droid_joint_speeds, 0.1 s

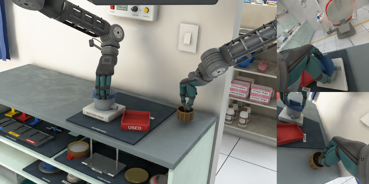R joints -41 63 -37 127 -36 -46 87, 188 -258 938, 1 -1 -100, 100 9 1, 2, tips 15 35 124, 16 58 125, 6 45 63, -10 43 56. L joints 63 6 -109 72 96 -89 -137, 338 21 962, 0 0 -100, 90 -43 0, 77, tips 16 -1 125, 21 -92 126, 3 -94 125, -13 -90 122. Torso joints 613. Base. Camera -750 298 1422, 86 -33 -38, -34 -94 4

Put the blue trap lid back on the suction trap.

[-0.01, 0.02, 0.01, 0.03, 0.01, -0.02, 0.00, 1.00, 0.000, 0.000, 0.000, 0.000, 0.000, 0.000, 0.000, 0.000, 0.000, 0.000, 0.000, 0.000, 0.21, -0.39, -0.47, 0.14, -0.52, -0.30, -1.22, 0.35, 0.000, 0.000, 0.000, 0.000, 0.000, 0.000, 0.000, 0.000, 0.000, 0.000, 0.000, 0.000, -0.010, 0.000, 0.000, 0.00]
